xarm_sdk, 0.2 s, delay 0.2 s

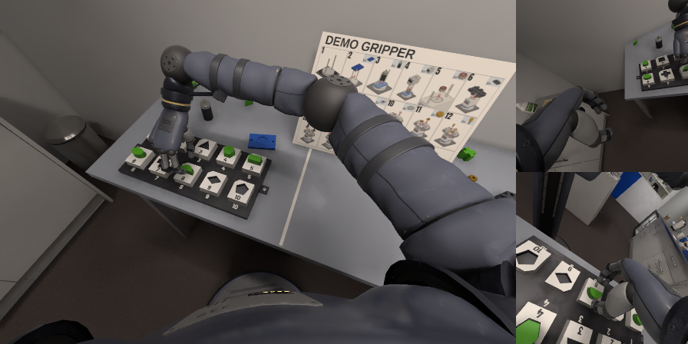R 457 127 74, 0 0 -100, -85 52 0, 36, tips 15 21 124, 24 72 125, 6 72 125, -10 42 59, -22 41 54. L 340 461 307, 0 0 -100, -100 0 0, 37, tips 15 -21 124, 24 -73 126, 6 -73 126, -10 -41 66, -21 -39 60. Base. Camera 120 -10 505, 54 -8 -84, -15 -99 0
right.set_servo_cartesian([457.0, 127.2, 74.4, 180.0, 0.1, -121.4])
right.set_gripper_position(316)
right.move_thumb(14.6, 21.3, 124.5)
right.move_index(23.7, 71.8, 125.2)
right.move_middle(5.8, 72.2, 125.3)
right.move_ring(-10.2, 41.7, 59.3)
right.move_little(-22.1, 40.6, 53.7)
left.set_servo_cartesian([339.7, 460.9, 306.8, -179.9, -0.1, -90.1])
left.set_gripper_position(329)
left.move_thumb(14.5, -20.9, 124.1)
left.move_index(23.8, -73.2, 125.9)
left.move_middle(5.6, -72.9, 125.6)
left.move_ring(-10.0, -40.7, 66.2)
left.move_little(-21.2, -39.0, 59.6)
base.move(0.0, 0.0, 0.0)

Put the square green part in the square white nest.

right.set_servo_cartesian([441.2, 37.1, 164.1, 180.1, 0.0, -146.4])
right.set_gripper_position(335)
right.move_thumb(14.7, 19.9, 124.4)
right.move_index(23.6, 72.8, 125.1)
right.move_middle(5.8, 73.2, 125.3)
right.move_ring(-10.1, 41.0, 64.6)
right.move_little(-21.8, 40.0, 57.6)
left.set_servo_cartesian([339.3, 460.1, 307.2, -179.9, -0.1, -90.1])
left.set_gripper_position(330)
left.move_thumb(14.7, -20.1, 124.1)
left.move_little(-21.0, -38.9, 59.7)
base.move(0.3, 0.0, 0.0)
